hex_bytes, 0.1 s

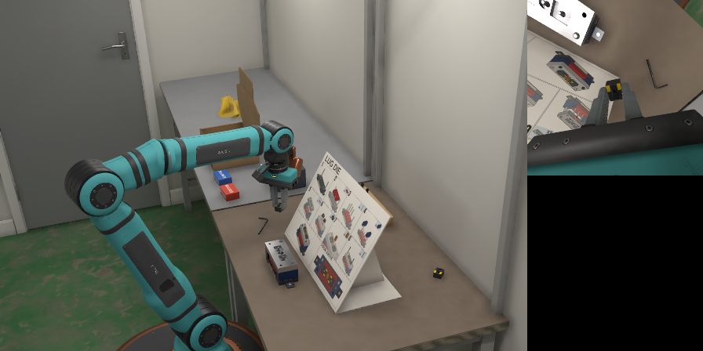R -14 975 1703, 0 100 1, -86 0 51, 22. Base. Camera 1108, -3 46 89, 100 6 0

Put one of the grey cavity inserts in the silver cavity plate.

9147CD84380080366AFFF800800800
